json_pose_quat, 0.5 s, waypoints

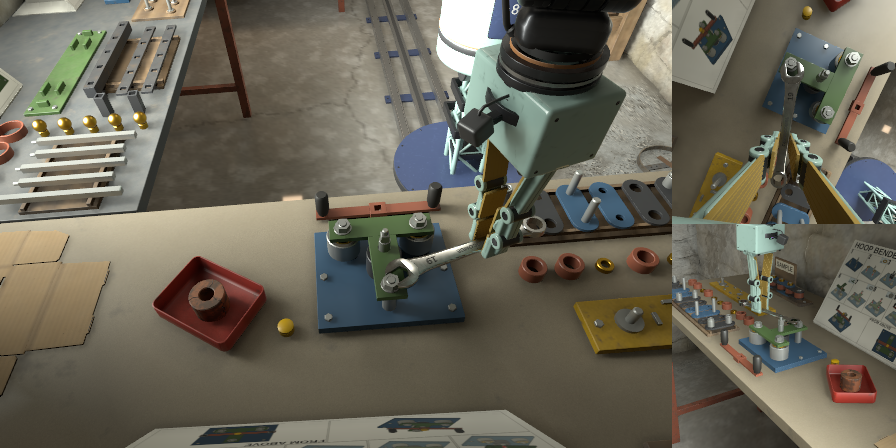R 814 -266 96, 0 0 -100, -96 -28 0, 18. Camera 1179 -469 562, -65 0 -76, 6 100 -5
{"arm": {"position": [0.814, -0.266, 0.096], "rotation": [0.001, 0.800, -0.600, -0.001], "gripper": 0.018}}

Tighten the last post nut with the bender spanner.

{"arm": {"position": [0.822, -0.275, 0.092], "rotation": [0.001, 0.797, -0.604, 0.001], "gripper": 0.000}}
